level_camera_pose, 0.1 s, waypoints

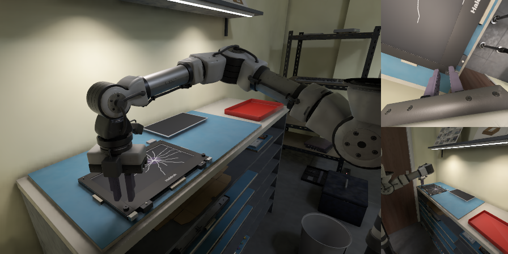R -159 318 396, 0 100 0, 100 0 -6, 21. Base. Camera 376, -1 36 93, 100 2 0
R460579349500600500600500494021 B500500500

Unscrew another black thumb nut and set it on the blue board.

R461579346500600500598500483021
